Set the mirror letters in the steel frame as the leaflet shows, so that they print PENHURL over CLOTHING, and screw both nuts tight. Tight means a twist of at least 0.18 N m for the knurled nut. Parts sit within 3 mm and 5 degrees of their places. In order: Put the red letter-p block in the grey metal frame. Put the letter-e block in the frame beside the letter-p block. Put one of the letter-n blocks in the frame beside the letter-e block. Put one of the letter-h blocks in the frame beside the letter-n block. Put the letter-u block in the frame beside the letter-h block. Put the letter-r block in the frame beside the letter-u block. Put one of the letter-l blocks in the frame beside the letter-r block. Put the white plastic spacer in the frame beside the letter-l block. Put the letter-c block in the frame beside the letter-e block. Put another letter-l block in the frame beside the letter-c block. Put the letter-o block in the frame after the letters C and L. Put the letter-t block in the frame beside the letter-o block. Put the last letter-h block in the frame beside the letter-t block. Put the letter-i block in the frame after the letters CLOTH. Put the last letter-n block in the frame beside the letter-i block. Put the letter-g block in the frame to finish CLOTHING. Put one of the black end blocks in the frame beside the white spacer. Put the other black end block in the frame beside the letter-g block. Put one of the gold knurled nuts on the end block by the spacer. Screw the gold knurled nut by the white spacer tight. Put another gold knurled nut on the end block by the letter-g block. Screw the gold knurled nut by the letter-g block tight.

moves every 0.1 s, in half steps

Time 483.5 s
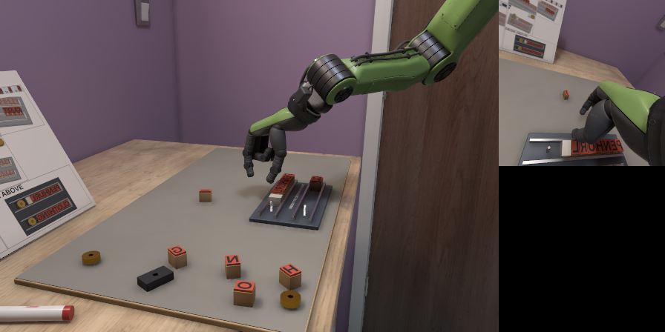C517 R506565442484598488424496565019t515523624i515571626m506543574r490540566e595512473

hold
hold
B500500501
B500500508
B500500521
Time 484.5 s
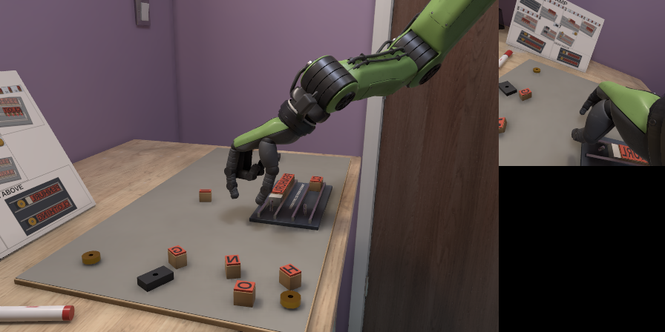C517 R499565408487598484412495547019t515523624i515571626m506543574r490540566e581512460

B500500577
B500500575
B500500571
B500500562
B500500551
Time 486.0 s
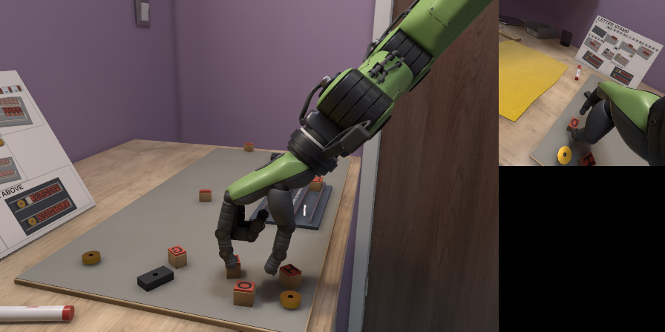C517 R500568361493598481402496518019t515523624i515571626m506543574r490540566e564513432

R486530495499500498500
R493528498499500498500
R498526501499500498500t500504500i500494499
R498518501499500498500t500505500
R498510501i500494500
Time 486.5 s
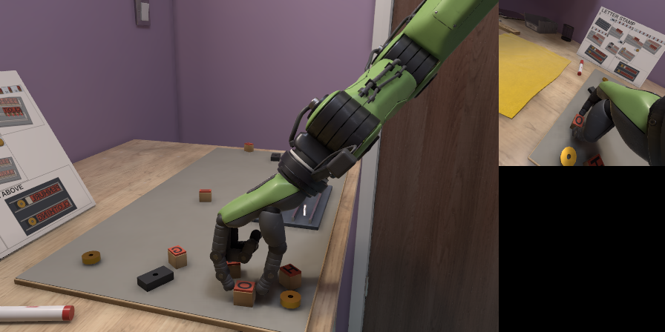C517 R498575361495598480402498518013t515526624i516566625m506543574r490540566e565515428

R500504500t500504500i500496500
Rt500504500i500496500
Rt499500500i500499500
Rt500507498i501492498m500500499r500500499
Rt501514496i502484495m500500497r500500497
Rt502519494i503480493
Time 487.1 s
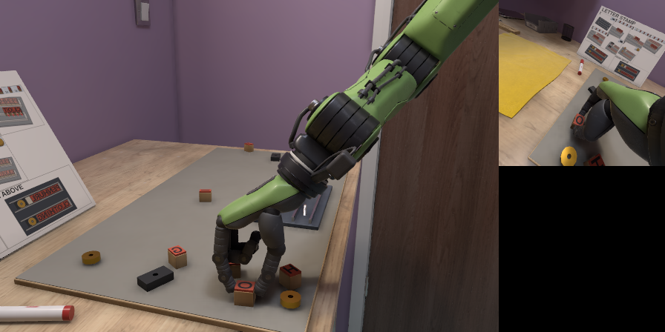C517 R498575361495598480402499518010t515529624i516564625m506544573r490540565e565515428

Rm500500497r500500497
Rt502520494i503481493m500500497r500500497
R499500498m500500497
Rm500500497r500500497
hold
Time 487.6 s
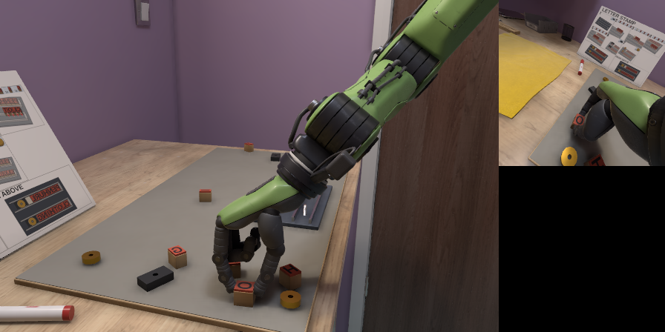C517 R498575361495598480402499518009t515529624i515563625m507544568r490540559e565515428

R501500498m500500497r500501497
hold
hold
R500486500501500502500m500500497r500501499
R502472501501500504500
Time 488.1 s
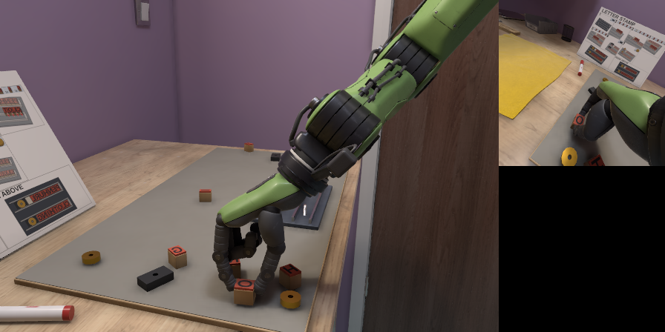C517 R498573361494598480402498518009t515529624i515563625m507544564r490542557e565515428

R505454503502498506500
R515444508502496508500m500501499r500501499
R535448522501486510500
R557464536500474508500
R572482545499466504500
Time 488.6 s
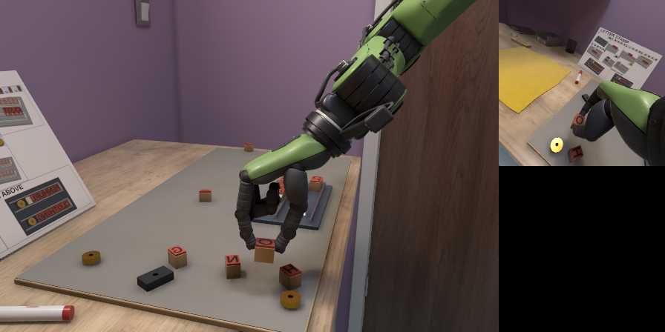C517 R507562366490597480401491505009t515529624i515563625m507545562r490543556e563507441

R576494546500464500500
R572504545500464494500
R563508543502466491500
R547512537501472489500
R531512529502478491500
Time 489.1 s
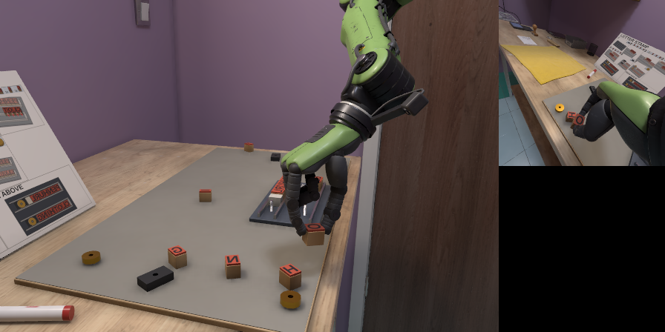C517 R522563377501598479403496477009t515529624i515563625m507545562r490543556e557485458

R515508519500488494500
hold
hold
R501500502
hold
